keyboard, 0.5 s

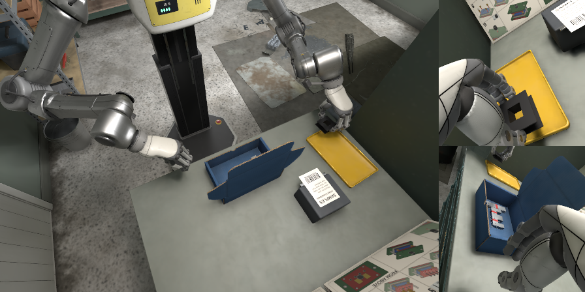R -157 634 321, 14 99 -6, 99 -14 -4, 24, tips 15 30 134, 25 70 135, 7 71 135, -11 71 131. L 382 671 492, 0 100 0, -60 1 80, 38, tips 14 -24 133, 25 -77 135, 7 -80 135, -11 -74 132. Base. Camera 766, -3 86 51, 100 3 0

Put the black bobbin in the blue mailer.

R> x1 L> a91 r10 s31 e3 x15
